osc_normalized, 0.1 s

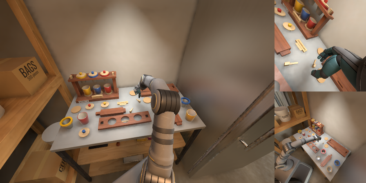R 552 -244 162, -5 3 -100, 98 -17 -5, 40, tips 13 13 104, 20 66 105, 5 66 105. Base. Camera 12 111 711, 66 -42 -62, -54 -84 0

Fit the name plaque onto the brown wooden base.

[0.100, 0.072, -0.071, -0.012, -0.018, -0.042, 0.01, 0.000, 0.000, 0.000, 0.000, 0.000, 0.000, 0.000, 0.000, 0.000, 0.000, 0.000, 0.000]
